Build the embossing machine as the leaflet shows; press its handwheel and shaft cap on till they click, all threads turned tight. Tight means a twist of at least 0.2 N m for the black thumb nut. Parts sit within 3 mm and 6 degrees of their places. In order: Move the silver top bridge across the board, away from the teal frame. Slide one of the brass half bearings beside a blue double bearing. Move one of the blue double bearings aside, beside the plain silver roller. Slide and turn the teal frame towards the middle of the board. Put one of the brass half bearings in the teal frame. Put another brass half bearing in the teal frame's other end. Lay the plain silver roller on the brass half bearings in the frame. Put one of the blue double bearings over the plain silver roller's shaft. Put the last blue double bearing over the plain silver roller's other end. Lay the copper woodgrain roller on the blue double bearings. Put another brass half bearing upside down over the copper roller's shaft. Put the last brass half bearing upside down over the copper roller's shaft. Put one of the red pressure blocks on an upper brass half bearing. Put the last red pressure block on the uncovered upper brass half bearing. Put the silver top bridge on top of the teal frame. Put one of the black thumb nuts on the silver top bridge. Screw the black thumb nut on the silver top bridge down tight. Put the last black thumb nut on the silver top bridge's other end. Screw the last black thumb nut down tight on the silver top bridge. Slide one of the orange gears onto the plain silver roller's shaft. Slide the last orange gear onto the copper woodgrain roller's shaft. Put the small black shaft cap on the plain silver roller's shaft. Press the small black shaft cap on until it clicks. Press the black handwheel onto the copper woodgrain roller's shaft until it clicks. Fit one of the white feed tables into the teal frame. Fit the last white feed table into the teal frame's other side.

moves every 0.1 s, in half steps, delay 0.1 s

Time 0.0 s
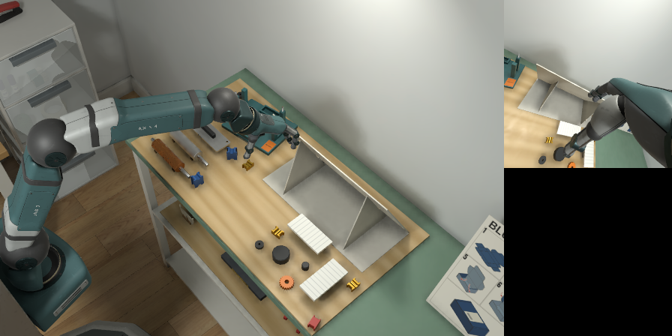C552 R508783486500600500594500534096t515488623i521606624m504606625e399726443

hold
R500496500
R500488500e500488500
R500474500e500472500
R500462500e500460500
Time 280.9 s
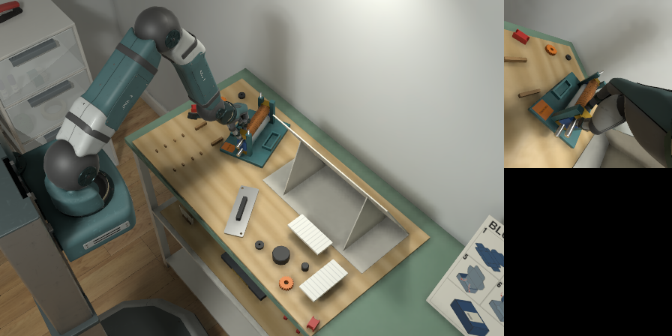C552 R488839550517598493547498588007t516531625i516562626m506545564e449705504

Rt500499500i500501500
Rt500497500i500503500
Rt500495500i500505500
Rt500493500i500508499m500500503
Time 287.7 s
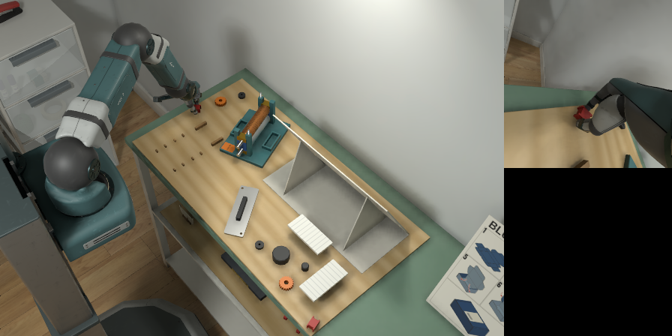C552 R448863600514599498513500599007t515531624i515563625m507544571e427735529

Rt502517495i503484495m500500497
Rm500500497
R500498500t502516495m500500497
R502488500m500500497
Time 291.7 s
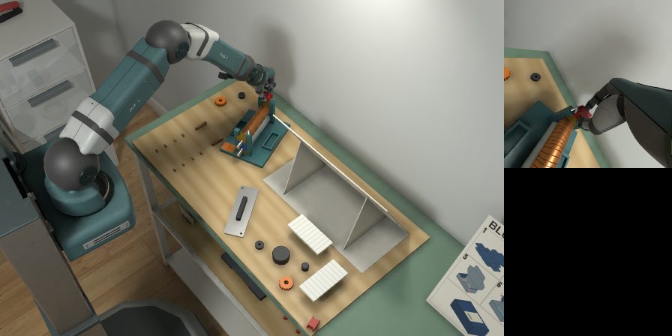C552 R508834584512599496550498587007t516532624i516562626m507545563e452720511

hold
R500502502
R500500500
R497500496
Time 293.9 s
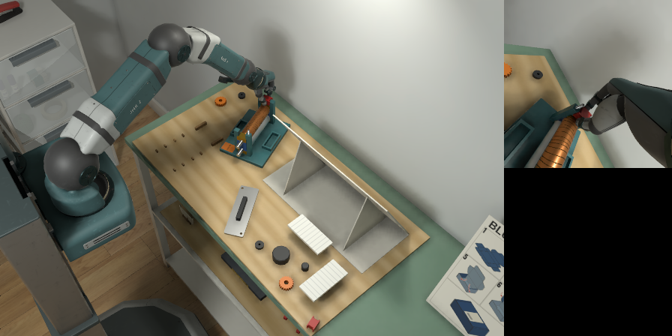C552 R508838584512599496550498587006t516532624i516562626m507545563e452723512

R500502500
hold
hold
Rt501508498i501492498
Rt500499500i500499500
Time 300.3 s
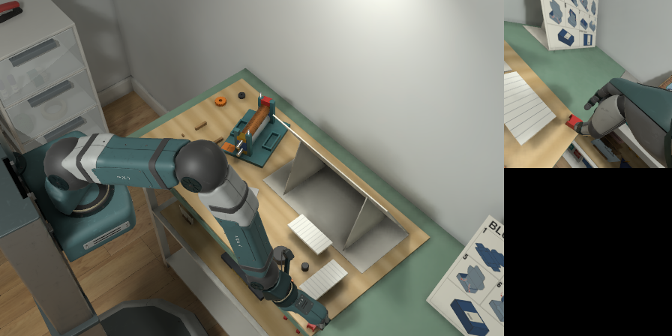C552 R534852406512598516581500442019t515523625i515570626m506543574e475719421

R502528502
R502538502
R503538504
R503534504
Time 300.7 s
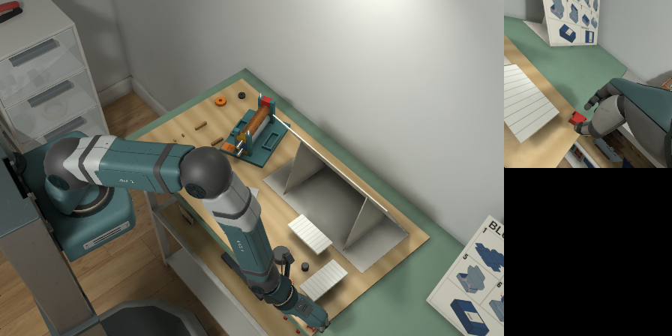C552 R535858406512598516581500442019t515523625i515570626m506543574e477723421

R502524502500500500500
R500514502
R500504500
hold
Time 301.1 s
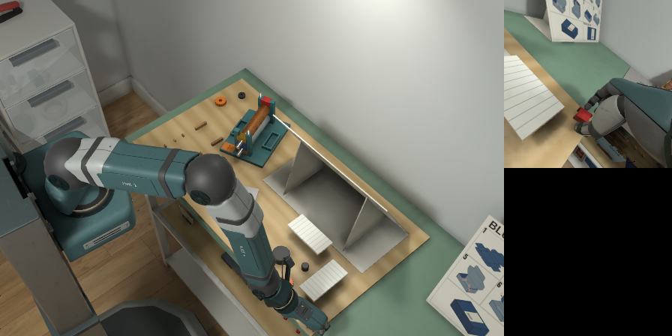C552 R535863406512598517581500442019t515523625i515570626m506543574e478728421

Rt500506500i500494500
hold
Rt500506500i500493500
Rt500505500i500493500
Rt500505500i500493500
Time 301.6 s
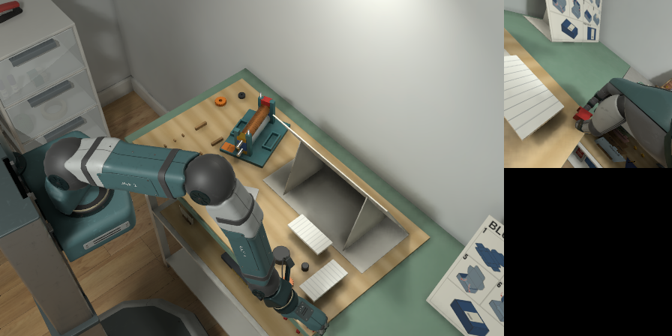C552 R535863406512598517581500442010t515529625i515564626m506543574e478728421

Rt500503499i500495499
Rt501509497i502490496m500500498
Rt502515495i503485494m500500497
Rt502517494i503485494m500500497
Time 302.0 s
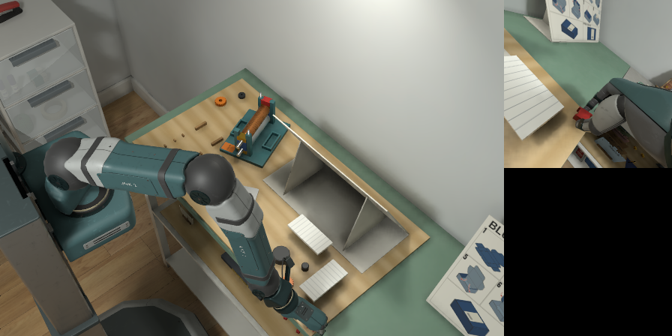C552 R535863406512598517581500442008t515530625i515561626m506544574e478728421

Rm500500497
Rm500500497
Rm500500497
hold
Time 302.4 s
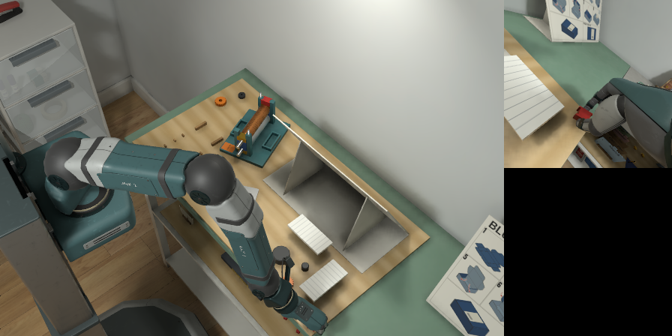C552 R535863406512598517581500442006t515531624i516561625m506544570e478728421

R500498500m500500497
R498486502
R495472507500498500500m500500497
R488454516
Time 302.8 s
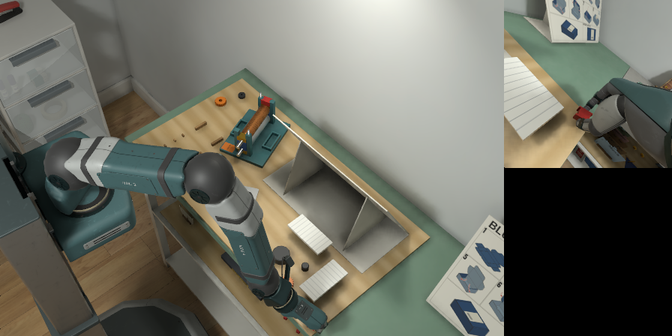C552 R535861407512598517581500442006t515531624i516561625m506544566e478727421

R478444528500496500500t502515496m500501497
R469440544500494500500
R459442558500490500500
R455454570500488500500
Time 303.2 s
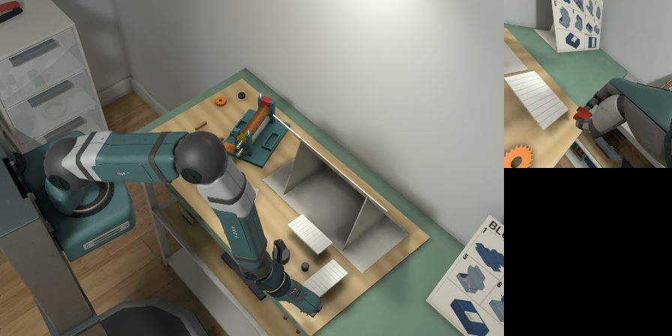C552 R529850413512598517583499445007t515531624i516561625m506545563e475716424

R450468579500486502500
R450484587500484502500
R449494594500482502500
R447500596500480500500
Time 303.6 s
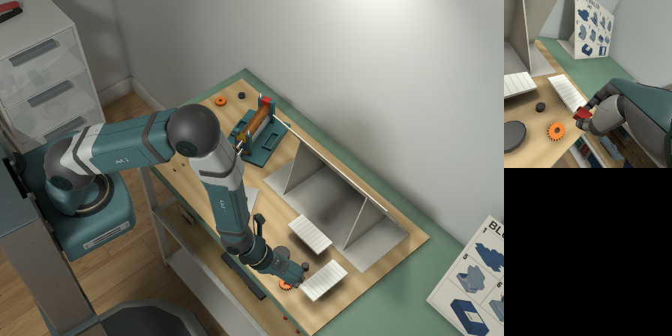C552 R519844430509598518589500454007t515531624i516561625m506545563e472706432

R449500596500478500500
R449500598500478500500
R450500600502476502500
R454500601500474502500
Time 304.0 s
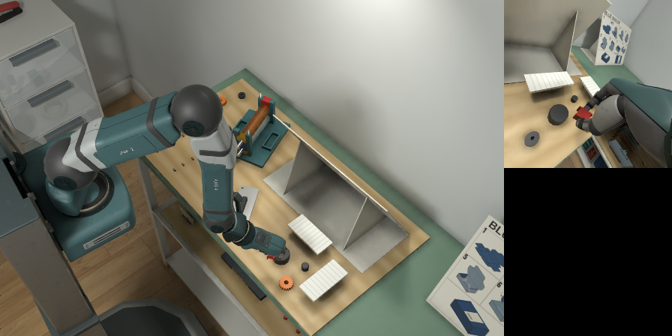C552 R508843449507598519595500469007t515531624i516561625m506545563e473705444

R460500602500472500500
R471500604502472500500
R478502609502470500500
R484500610500470500500
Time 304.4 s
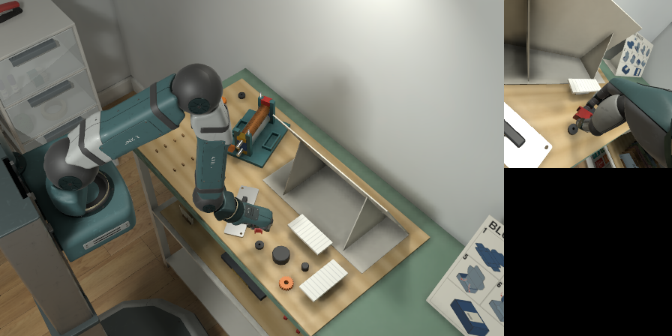C552 R500843470502598520599500489007t515531624i516561625m506545563e473705458

R486500612500470500500
R486500612502472502500
R486500612502472502500
R488504611500472500500
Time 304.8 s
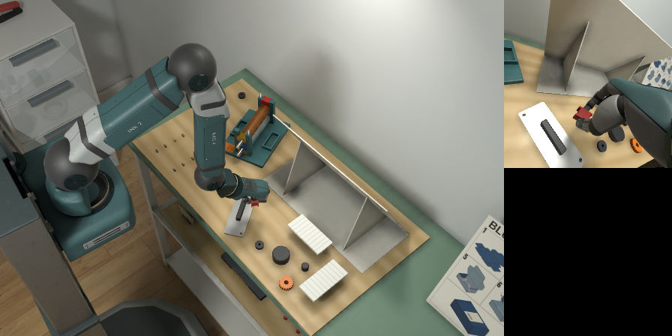C552 R498844493498598520599500510007t515531624i516561625m506545563e469705473

R489508607500474500500
R490522601502478500500
R493536594502480500500
R495550582500484500500
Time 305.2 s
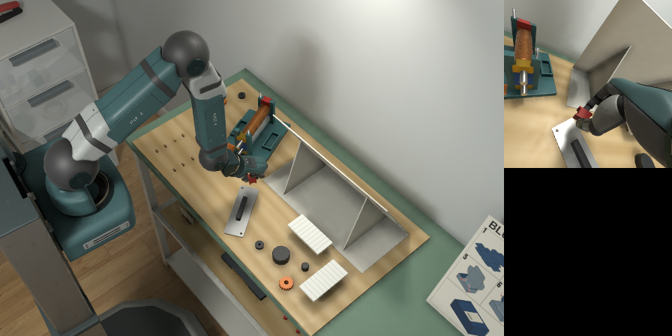C552 R496847514494598519596500528007t515531624i516561625m506545563e465707486

R497558565500486500500
R498556547
R499546531502496500500
R498534514
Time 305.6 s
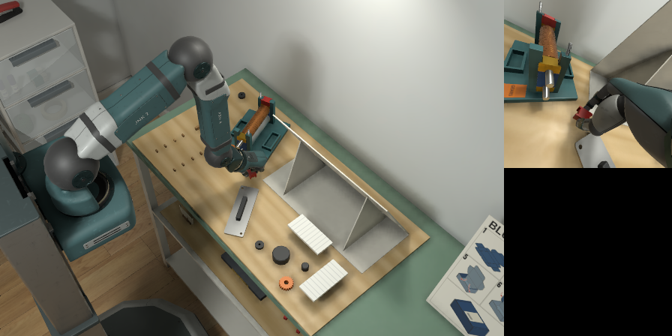C552 R496858526492598519593501536007t515531624i516561625m506545563e466719496

R499524504
R500512502
hold
Rt503516495
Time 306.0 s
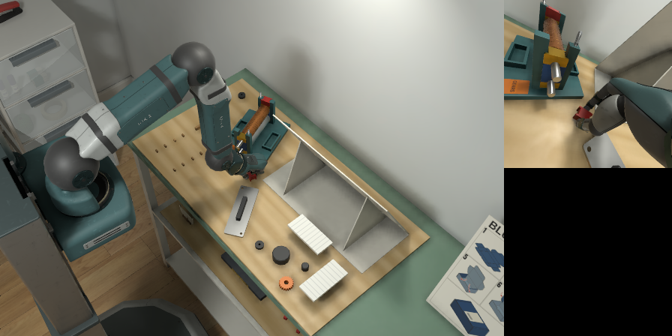C552 R496863528492598519593500536007t515531624i516561625m506545563e466724498

hold
R500500500498498498500t502514496i501487496
R500500500491488495500t502510497i501490497
R500500502485478492500t501508498i500492498
